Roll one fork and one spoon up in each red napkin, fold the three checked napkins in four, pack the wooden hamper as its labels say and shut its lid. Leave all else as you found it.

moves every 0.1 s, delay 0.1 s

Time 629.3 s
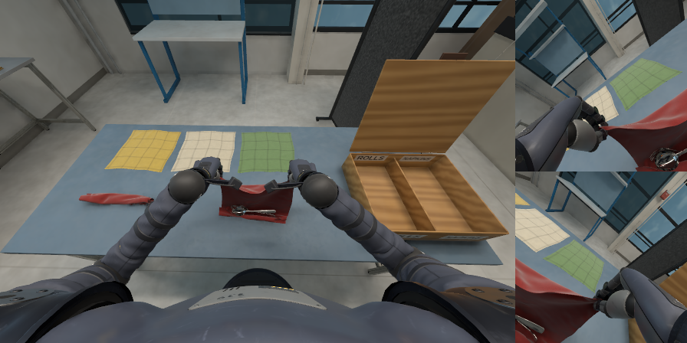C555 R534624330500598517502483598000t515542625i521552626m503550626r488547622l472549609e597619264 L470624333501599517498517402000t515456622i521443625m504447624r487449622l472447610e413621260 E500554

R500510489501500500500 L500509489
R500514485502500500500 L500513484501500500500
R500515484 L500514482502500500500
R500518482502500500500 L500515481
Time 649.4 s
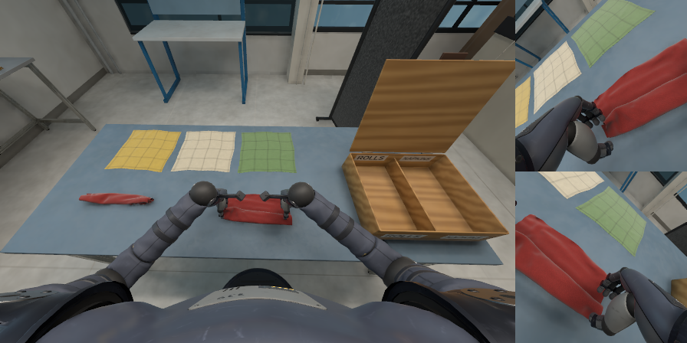C555 R531662319499596472502528596041t515519624i521575626m504575626r488576622l472578610e593622258 L470662320499596472498472404040t515481624i521425626m504426625r487425622l472423609e413623254 E500554

R501501516510500500500t500497500l500502500 L501501515511500500500t500503500i500497500m500497500r500497500l500497500
R501503517510500500500t500498500i500502500m500502500r500502500l500502500 L501502516511500500500t500502500i500498500m500498500r500498500l500498500
R502504517510500500500i500501500 L501504517510500500500r500498500
R502504517509500500500 L501504517509500500500
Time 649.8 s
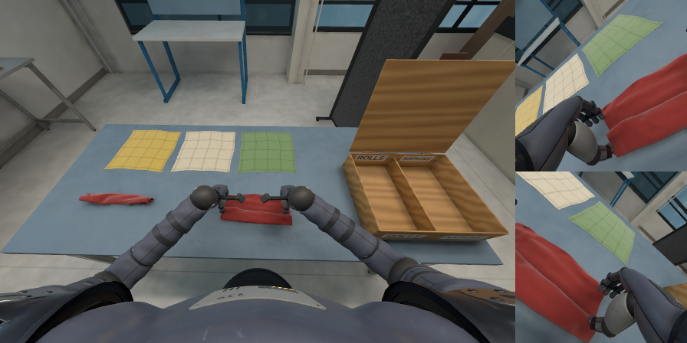C555 R532663326500599487502513599047t515516624i521578626m504578626r488579622l472581610e595622257 L470662327499599488498488401047t515484624i521422626m504422625r487422622l472420609e413624252 E500554

R502504516508500500500 L501504516507500500500
R501504514506500500500 L501504514506500499500
R500503508504500500500 L501503508504500499500
hold
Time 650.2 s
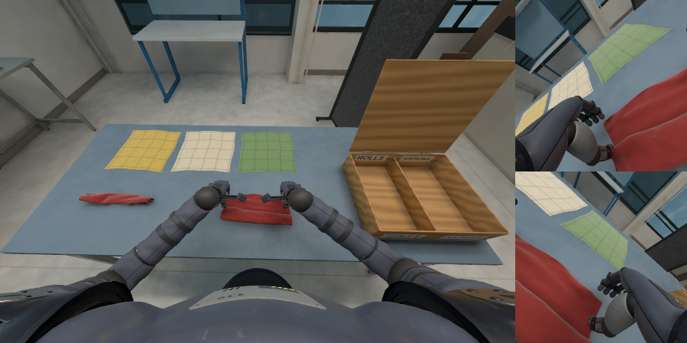C555 R533664333500600499502501600049t515515624i521579626m504579626r488580622l472582610e595622257 L471664334500600499498499400049t515485624i521421626m504421625r487421622l472419609e414624253 E500554

hold
hold
R500503503t500501500i500499500m500499500r500499500l500499500 L502503505t500499500i500501500r500501500l500501500
R499508507r500498500l500498500 L503507511r500502500l500502500
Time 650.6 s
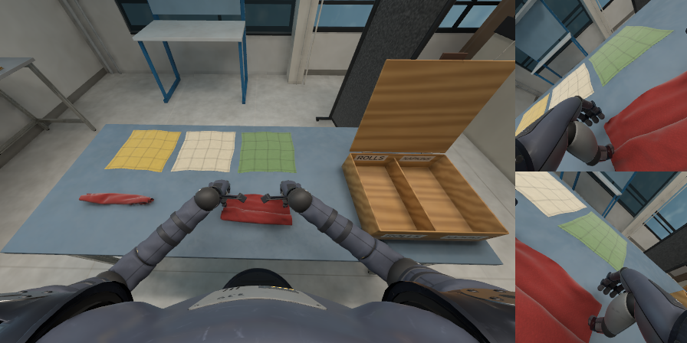C555 R533665334500600500502500600049t515515624i521579626m504579626r488580622l472582610e595622257 L471665335500600500498500400049t515485624i521421626m504421625r487421622l472419609e414624252 E500554

R498511508t500505500i500497500m500498500 L504510513t500495500i500503500m500502500
R497513507t500500501i500499500m500499500 L504512512t500499500i500502500
R498514504t500504500i500497500m500498500 L502513507t500496500i500503500
R500515501t500499500i501500500m500499500 L501514503t500501500i500500499m500501500
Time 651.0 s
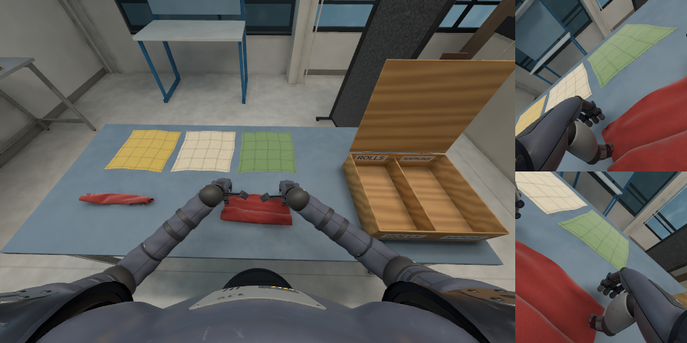C555 R532669336500600500502500600044t515518624i521577626m504578626r488578622l472580610e593622258 L473669340500600500498500400044t515482624i521424626m504422625r487422622l472421609e417625255 E500554

R500514499 L500514500501500500500i500499500
R500511499i500501500 L500513499i500499500
R500506500 L500508500
L500503500
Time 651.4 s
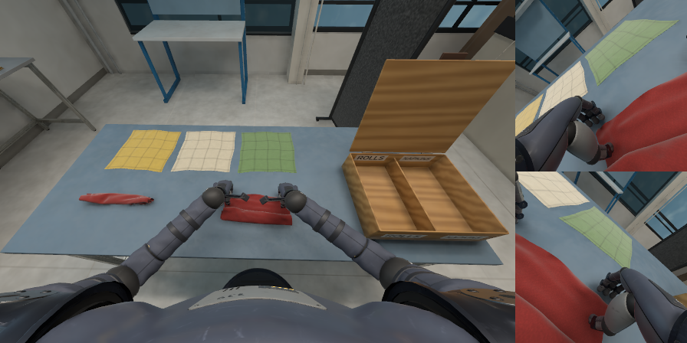C555 R532675337500600500502500600044t515517624i521576626m504576625r488578622l472580610e591623257 L473675341500600500498500400044t515482624i521423625m504423625r487422622l472421609e419625255 E500554

hold
hold
R500503499t500503500i500498500m500499500r500493500l500493500 Lt501497500i500501500m500501500r500507500l501506500
R500503498t501507499i500496499m500498499 L500502498t501493500i500503500m500502500
Rt501511498i500494499m500497499 L500502497t501489498i500505499m500503499
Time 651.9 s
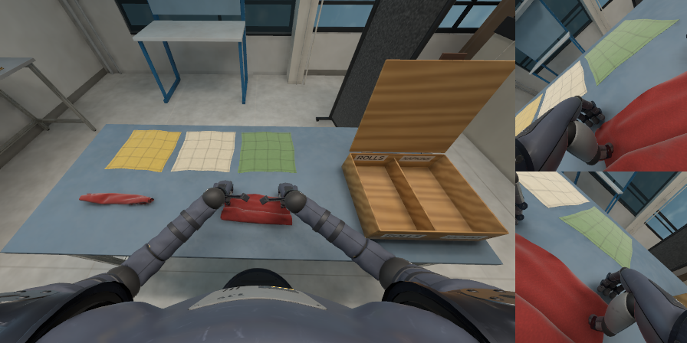C555 R532675337500600500502500600044t515517624i521576626m504576625r488576622l472578610e591623258 L473675341500600501498501400044t514483624i521424625m504424625r487424622l472423609e419625255 E500554

R500502498i500495499m500497499r500498500l500498500 Lt501490498i500505499m500503499r500502500l500502500
R501502498t501507499i500496500m500497500r500498500l500498500 L499502498t501492499i500505500m500504500r500502500l500503500
R501502497t500504500m500497500r500497500l500497500 Lm500503500r500502500
Rt500503500i500497500 L499502497t500497500i500503500m500503500r500503500l500503500
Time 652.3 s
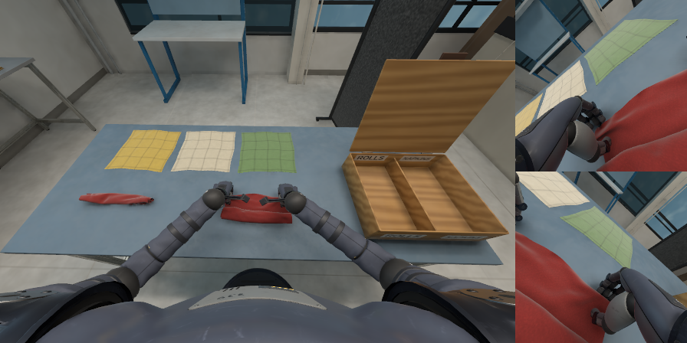C555 R532675336500600501502499600029t516528623i521571625m504573624r488570622l472572610e592623257 L473675340500600501498501400029t516472623i521429625m504427625r487430622l473428609e419626254 E500554

R500502496t500503500i500496500m500497500r500497500l500497500 L500502497t500497500i500505500m500503500r500504500l500503500
Rt500503500i500496500r500497500 L500502497t500497500m500503500l500503500
R500502497t500503500i500496500m500497500l500497500 L500502497t500497500i500505500m500503500r500503500l500503500
R500502497t500503499i500496499m500497500r500497500l501497500 L499502496t500496499i500505499m500503500r500503500l500503500
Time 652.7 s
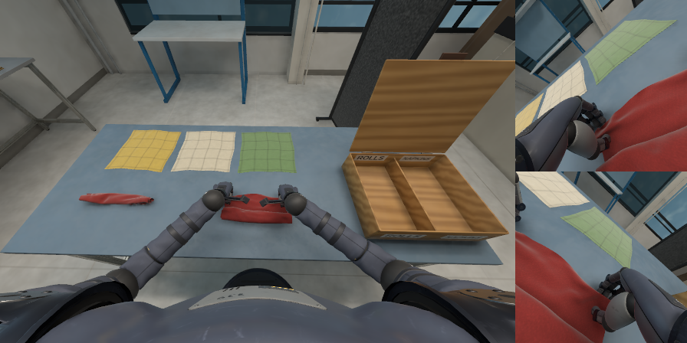C555 R532675336500600501502499600022t516531623i521568625m504569625r488566622l472569610e592623256 L473675339501600501498501400021t516468623i521432625m504431625r487434622l473432609e418626253 E500554

R500502496t500503499i500496499m500497500l501497500 L499502496i500505499m500503500r500503500l500504500
R500502496t500503500i500496500r500497500 L500502497t500497499m500503499r500503500
R501501497500500500500l500498500 L500501497i500502500m500502500
R501501497t500502500i500497500m500498500 L500501497t500498500i500502500m500502500l500501500
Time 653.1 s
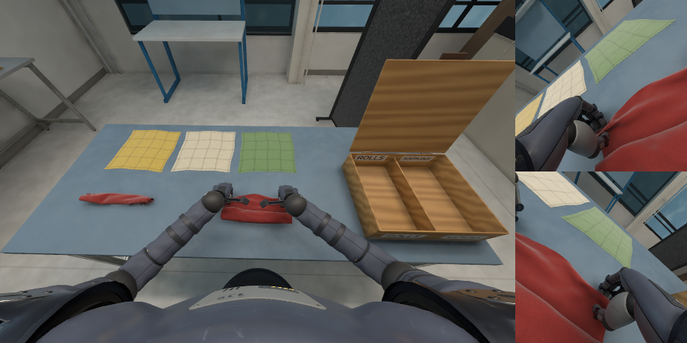C555 R532675334500600501502499600015t516535622i521564624m504566624r488563622l473565610e592624255 L473675338500600501498501400013t516464622i521437624m504435624r487438622l473436609e418626252 E500554

R501502497t500502500i500496499m500497500r500498500l500497500 L500501497r500501500l500501500
R500502497t500502499r500497500 L500501497t500498500i500503500m500502500r500502500l500502500
R500501497t500502500m500498500 L500501497
R500501497i500498500l500499500 Lt500498500m500502500r500502500l500502500
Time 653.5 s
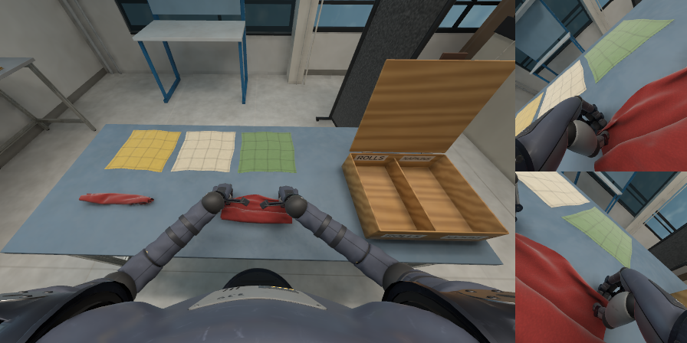C555 R532675334499600501502499600009t516537622i521560624m504563624r488560622l473562610e592624254 L473675337500600501498501400009t516462622i521439625m504437624r487440622l472438609e418626252 E500554

Rt500501500m500499500 L500502498i500502499r500502500l500502500
R500501498t500502500m500498500r500499500l500498500 L500502498t500498500i500503499m500502500
Ri500498500r500498500
L500501499r500501500l500501500
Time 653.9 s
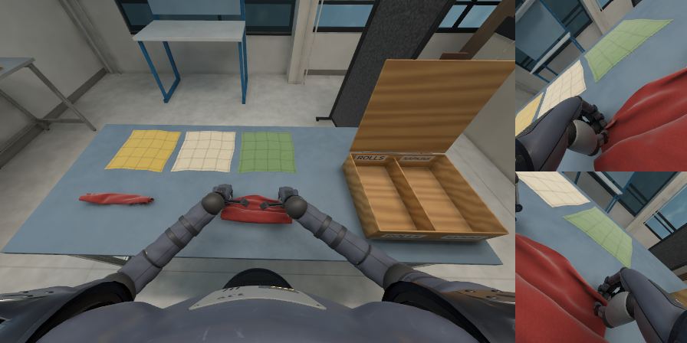C555 R532675333500600501502499600006t516539622i521559624m504562624r488559622l473561610e592624254 L473675336500600501498501400005t516460622i521441624m504439624r487442622l472440609e418626251 E500554

Rt500502500i500498500m500498500r500498500l500498500 Lt500499500i500501500m500501500
Ri500498500 Lr500501500l500501500
Rm500498500r500498500l500498500 Lt500498500i500501500m500501500r500501500l500501500
Rt499502500i500498500 Lr500501500l500501500
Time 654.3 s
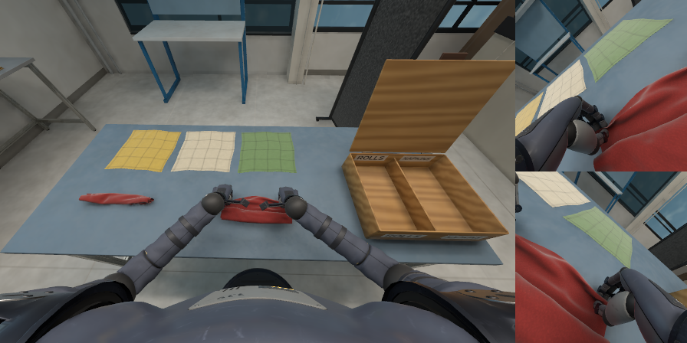C555 R532675333500600501502499600002t516541622i521557624m504559624r488557622l472559610e593624254 L473675336500600501498501400002t516459622i521443624m504441624r487443622l472441609e418626251 E500554

R501500500t500503499i500497499m500498500r500498500l500498500 L500499500t500498499i500502500m500501500r500501500l500501500e497499502
R501494499t500504499i499496499e503498503 L500494499t500497499i500503500m500502500r500501500l500501500e496498503
R500488498m500498500r500498500l500498500e504497503 L500488498501500500500r500501500l500501500
R499485497503500500500e504498498 L500486497503500500500r500501500l500501500
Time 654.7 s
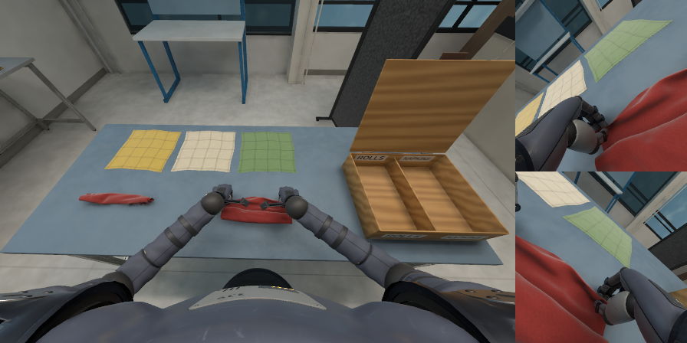C555 R532673332500600501502499600000t516542622i521556624m504557624r488554622l472556610e593623254 L473673336500600501498501400000t516457622i521443624m504442624r487444622l472442609e417625251 E500554

R500486494505500500500t500504499i500496499m500498500e505499493 L500487495505500500500t500497499i500503499m500501500r500502500l500502500
R500487491507500500500e506500490 L499489494506500500500m500501500
R501488491507500500500t500505499i500495499r500499500l500499500 L499491493507500500500t500496499
R501492491506500500500t500505498m500499499 L500494494506500500500m500501500
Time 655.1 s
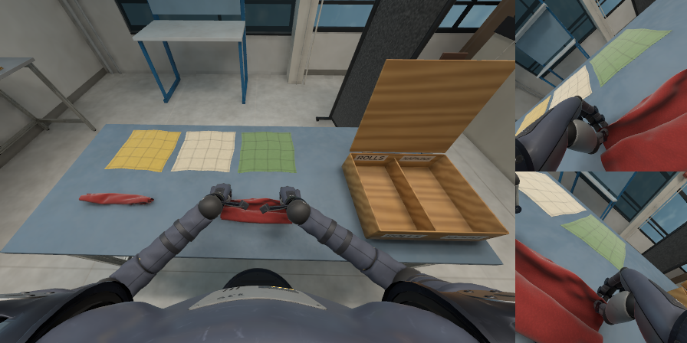C555 R532667330500600509502491600000t516542623i521556625m504556625r488553622l472555610e595623252 L473668334500600508498508400000t516457622i521444624m504444624r487446622l472444609e415625249 E500554

R500495492505500500500t500506498m500498499r500498500l500498500 L500497495505500500500i499504499
Ri500494498 L500499497
Lt500496499m500501500r500501500
R500500500 Ll500501500
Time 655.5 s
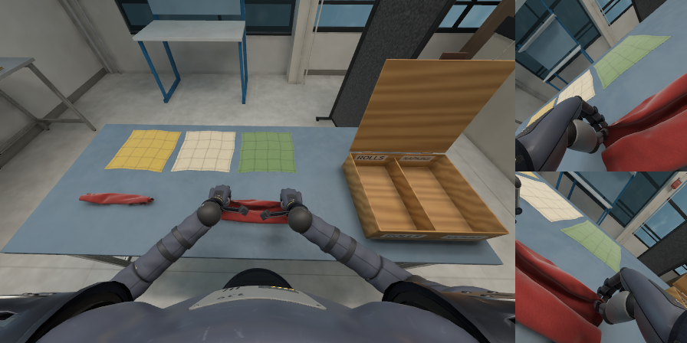C555 R532665327500599514502486599000t516542623i521556625m504555624r488551622l472553610e597623248 L473667332501599514498514401000t516457622i521443625m504444624r487446622l472445609e414625245 E500554

Lm500501500
Li500505499r500501500
Lt500495498l501501500
R500498495 L499499496501500500500m500501499
R500495490501500500500 L499497493i500505498m500502499r500501500
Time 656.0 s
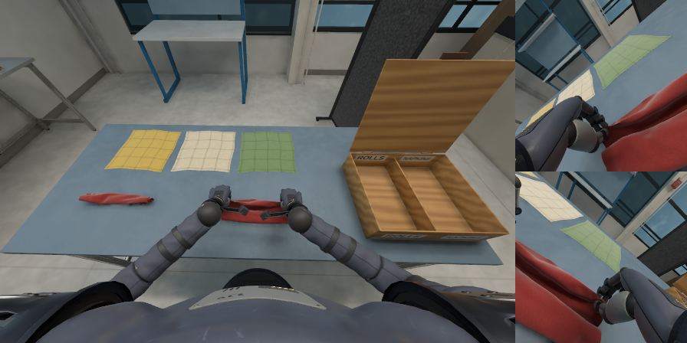C555 R532665327500599514502486599000t516542623i521556625m504554624r488551622l472553610e597623248 L473667332500599514498514401000t516457622i521444625m504445624r487448622l472445609e414625244 E500554

R501493484503500500500 L499495489502500500500
R501494481503500500500 L499495487503500500500m500501500
R500495480503500500500 L499497485503500500500
R500496480503500500500 L499498485503500500500
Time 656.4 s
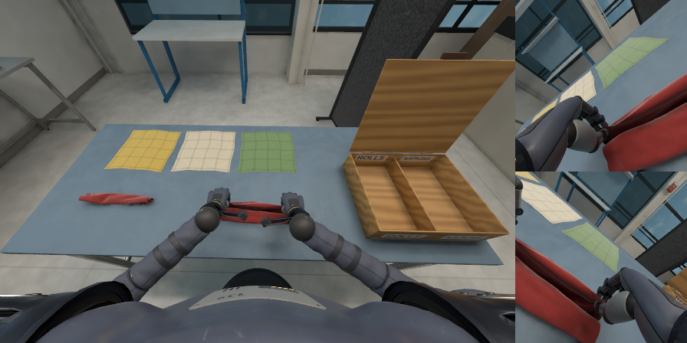C555 R532663321500599517502483599000t516542623i521556625m504554624r488551622l472553610e599622243 L472665328501599517498517401000t516457622i521444625m504446624r487449622l473446609e412625240 E500554

R501499479503500500500 L499499486503500500500
R501502479503500500500e506496484 L500501485503500500500
R500506479503500500500e505496485 L499503485503500500500
R501509480 L499505485
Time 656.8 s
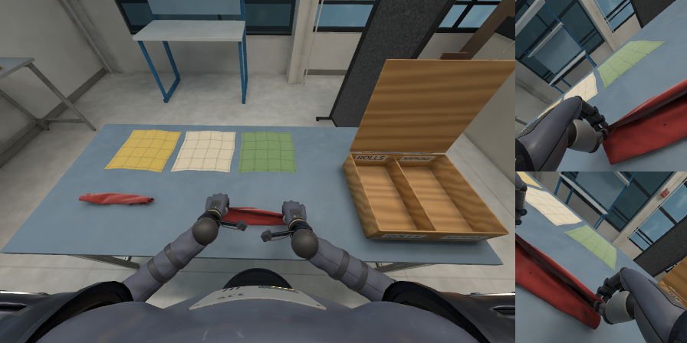C555 R532662313500598522502478598000t516542623i521556625m504554624r488551622l472553610e601621235 L472665322501598521498521402000t516457622i521444625m504446624r487449622l473446609e411624233 E500554

R501512481502500499500 L499507487502500500500
R500513483502500499500 L500508488502500500500
R500513486 L500508489e498498491
R501511489501500500500 L500507491501500500500e498498493
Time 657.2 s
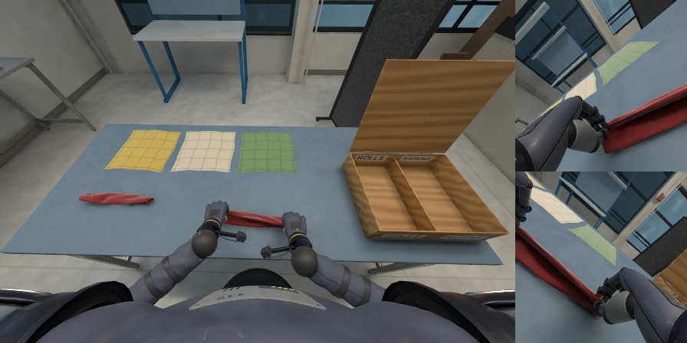C555 R532666305501597525502475597000t516542623i521556625m504554624r488551622l472553610e602620229 L472667317501597524498524403000t516457622i521444625m504446624r487449622l473446609e410623227 E500554

R501508493 L499505495e499499495
Le500499498
hold
hold
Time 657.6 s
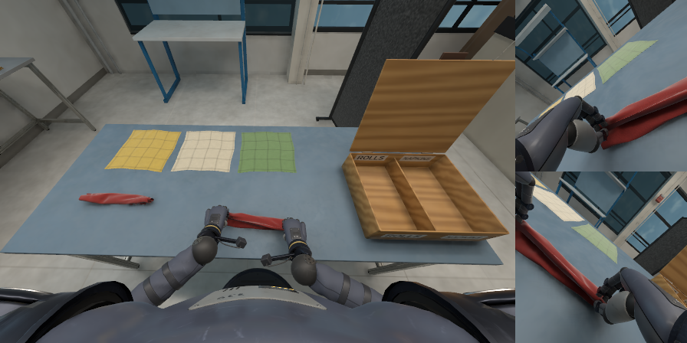C555 R532670302501597526501474597000t516542623i521556625m504554624r488551622l472553610e602620226 L471669314501597526498526403000t516457622i521444625m504446624r487449622l473446609e409622225 E500554

Rm500499500
Rt500503499i499497499m500501500r500502500l500502500 Lt500498499i499503499m500499500r500497500l499498500
Rt499495501i500502500m500505501r500508500l500507500 Lt499505501i500498500m500495501r500492500l499494500
Rt499490501i500506500m500507501r500511500l500510500 Lt499511502i500494500m500492501r500489500l500493500
Rt499489501i500507500m500506501 Lt499511502l500492500
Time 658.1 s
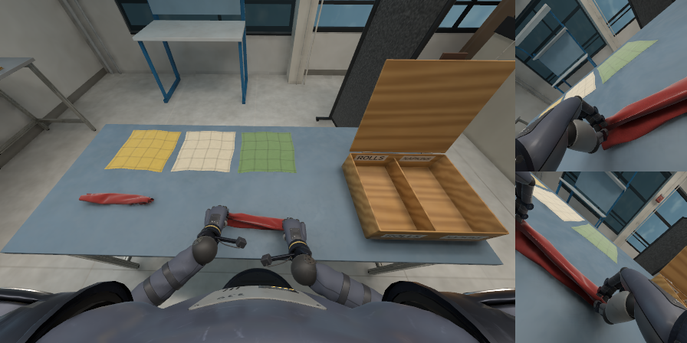C555 R532670302501597526501474597000t516542623i521556625m504555624r488552622l472554610e602620226 L471669314501597526498526403000t516457622i521444625m504445624r487447622l472445609e409622224 E500554

Rt500493501i500505500r500505500l500506500 Ll500494500
Rt500496500i500503500m500503500r500503500l500504500 Lt500504500i500497500m500497500r500497500l500495500
R500499501494501500500t500489500i500510500m500510500r500510500l500511500 L500499501495499500500t500511500i500490500m500490500r500490500l500490500
R500497503487501500500t500497500i500503500m500503500r500503500l500503500 L500497502488499500500t500503500i500497500m500497500r500497500l500497500
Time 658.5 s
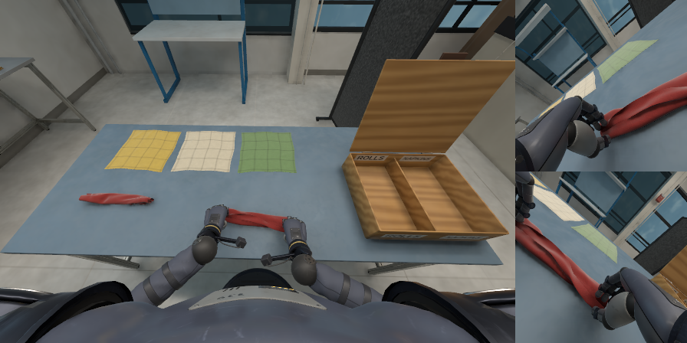C555 R532670302501597526502474597017t515531624i521563625m504563625r488563622l472565610e602620226 L471669314501597526498526403016t515469624i521438625m504437625r487437622l472435609e409622225 E500554

R499496503483500501500t500491500i500509500m500509500r500509500l500509499 L500496503483500500500t500509500i500491500m500492500r500492500l500491500
R500496502482499501500t500497500i500503500m500503500r500503500l501503499 L500496503481501500500t500503500i500497500m500497500r500497500l501496500
R500496501484499500500t500489500i500511500m500511500r500511500l501511500 L501496502484500500500t500511500i500489500m500489500r500489500l501489500
R500496501487500500500t500483500i500516500m500517500r500514500l500516500 L501496501487500500500t500517500i500484500m500484500r500486500l500484499
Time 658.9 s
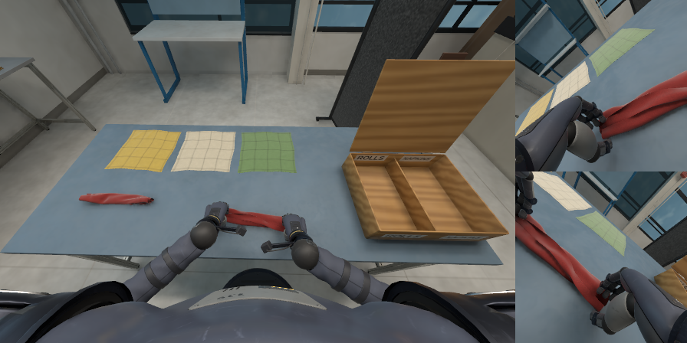C555 R532669301500600504502496600035t515522624i521572625m504572625r488572622l472574609e601621232 L471668314500600504498504400034t515478624i521428625m504428625r487428622l472426609e410623233 E500554

R499497500493500500500t500484500i500515500r500514500l500515499 L501497500492501500500t500516500i500485500m500485500r500485500l500486499
Rr500510499 Lr500490500
hold
R500500500500500500500 Ll500499500
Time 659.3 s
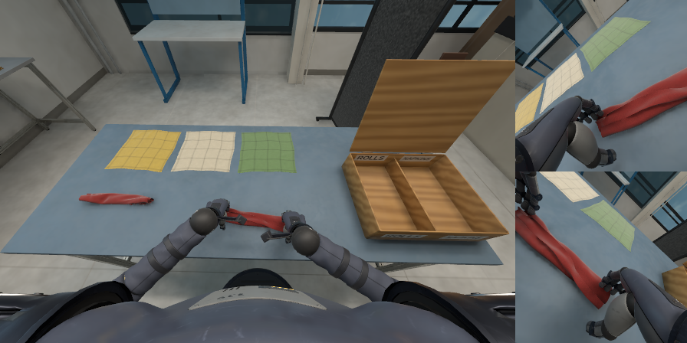C555 R532668301500600492502508600068t515506624i521588625m504588625r488588622l473590609e600622236 L471667314500600491497491400067t515494624i521412625m504412625r487412622l472410609e411624239 E500554

hold
hold
hold
hold
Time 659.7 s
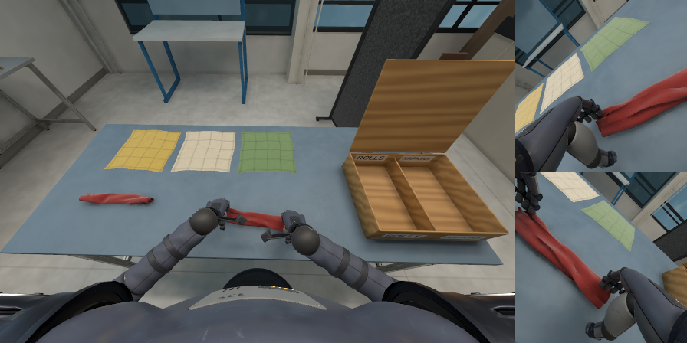C555 R532668301500600492502508600070t515504624i521589625m504589625r488590621l473590609e600622236 L471667314500600491497491400069t515496624i521412625m504411625r487411622l472409608e411624239 E500554

hold
hold
hold
hold
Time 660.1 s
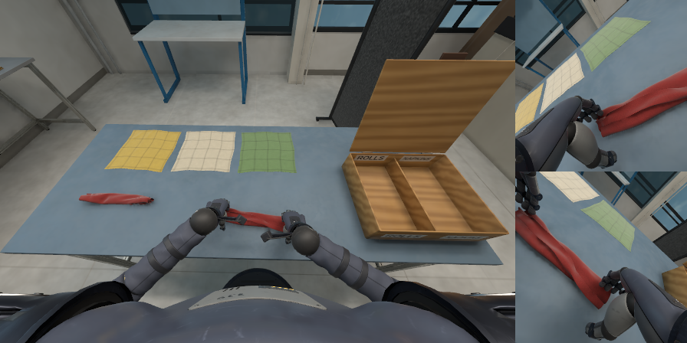C555 R532668301500600492502508600070t515504624i521589625m504589625r488590621l473590609e600622236 L471667314500600492497492400069t515496624i521412625m504411625r487411622l472409608e411624239 E500554

R499501500499500500500t500501500i500499500r500499500l500501500e501500504 L500502503501499500500t500494500i500506500m500505500r500505500l500505501
R498502500498500500500t500503500r500496500l500498500 L501503506t500490500i500510500m500509500r500509500l500509501
R498504499497500500500t501507500i500497500m500498500r500493500l500495500 L502503509502500500500t500488500i500512500m500512500r500512500l500512500
R497504498497500500500t500502500m500497500r500498500l499499500 L502503510503500500500t500497500i500501500m500501500r500507500l500506500
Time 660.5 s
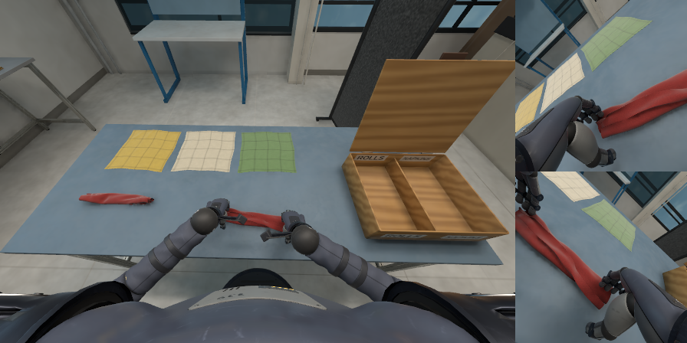C555 R532668301500600490502510600068t515505624i521588625m504589625r488588621l473589609e600622238 L472668315500600492498492400059t515490624i521417625m504416625r487415622l472415610e412624239 E500554

R497504499498500500500t500505500i500497500m500498500r500496500l499497500 L502504509503500500500t501494500i500503500m500501500r500506500l500504500
R497503499498500500500t500499500i500499500r500502500l500501500 L502503507503500500500t500495500i500507500m500507500r500506500l500505500
R498502498 L501502505t500489500i500512500m500512500r500511500l500510500
R500502497i500501500l501501500 L500501503501500500500t500489500i500512500m500512500l500511500
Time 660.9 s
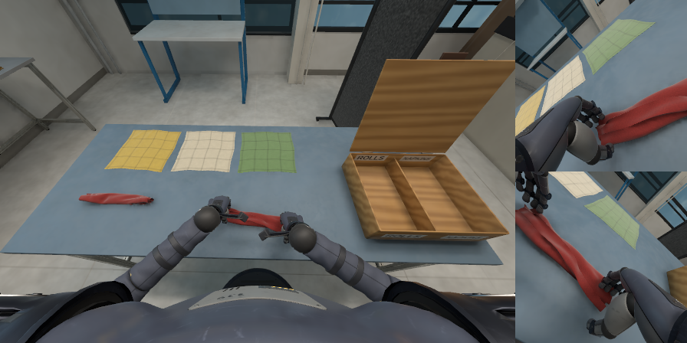C555 R530670301500599487502513599061t515510624i521585625m504586625r488584621l472585609e598623238 L472669319500600496498496400044t515482624i521424625m504422625r487425622l472423610e413625240 E500554

R500503496l500501500 L500501502501500500500t500489500m500511500r500506500l500507500e497499503
R500502495 L500501502t500490500i500505500m500508500r500506500l500506500e497499502
R500502494l500501500 L500501502502500500500t500497500i500505500m500506500r500506500l500506500
R500502494l500501500 L500500502t500496500i500505500m500506500r500506500l500506500
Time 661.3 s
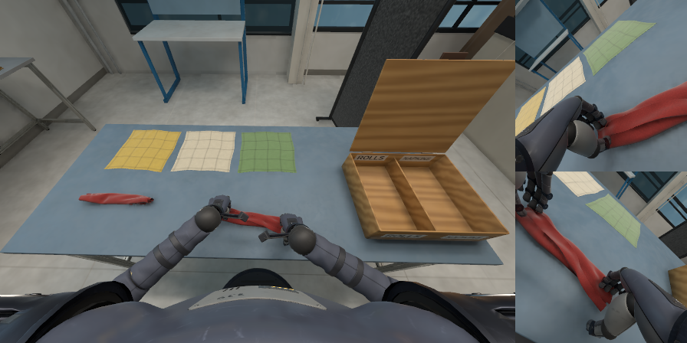C555 R530671299500599486502514599063t515508624i521586625m504586625r488586621l473588609e598623237 L472670320500600498498498400017t515469624i521436625m504437626r487435622l472434610e413625241 E500554

R500501494 L500500502501500500500t500496500i500505500m500506500r500506500l500506500
R500501495 L500500502501500500500i500505500m500506500r500506500l500506500
R500501495 Lt500495500i500505500m500506500r500506500l500506500
R500501496 Lt500495500i500506500m500506500r500506499l501506500
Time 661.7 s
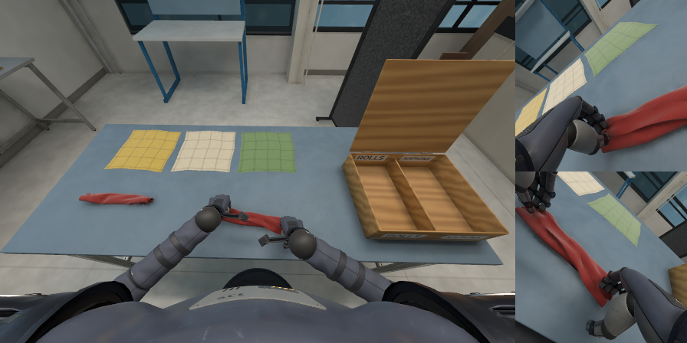C555 R530672297500599486502514599063t515508624i521586625m504586625r488586621l472589609e599623235 L472670321500600500498500400006t515464625i521443626m504445626r487443622l472442610e413625241 E500554

R500500497 L500500500t500495500i500506500m500506500r500506499l501506499
Lt500495500i500506499m500505499r500506500l501505499
Lt500494499i500506498
Lt500493499l500501500
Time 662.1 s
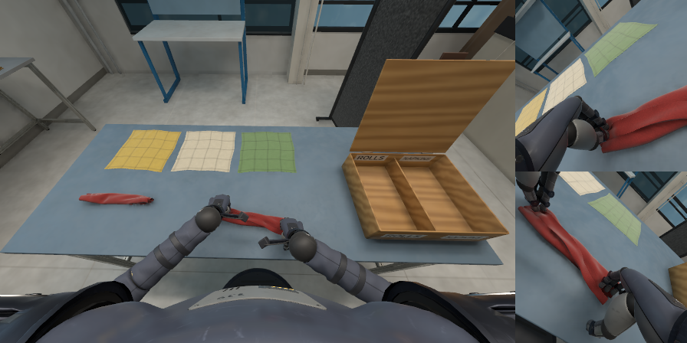C555 R530672295500599486502514599063t515508624i521586625m504586625r488586621l472589609e599622234 L472670321500600500498500400000t515460625i522448626m504452626r487451622l473450609e413625241 E500554

Lt500494499i499503499
Lt501492497i499505498m501502499
Lt501490496i499506498m501504498
hold
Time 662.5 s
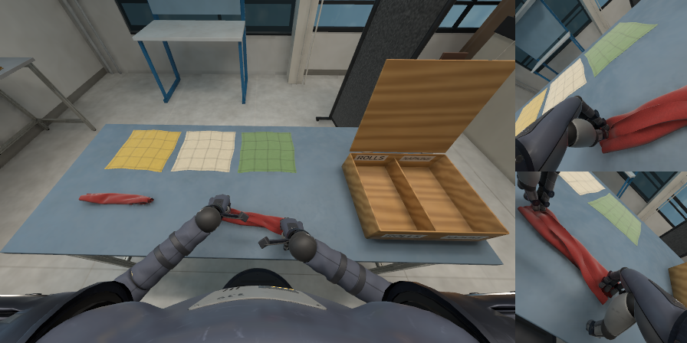C555 R530672295500599486502514599063t515508624i521586625m504586625r488586621l472589609e599622234 L472670321500600500498500400000t514458625i522449626m504452626r487453622l473451609e413625241 E500554

hold
Lt501491497
hold
hold
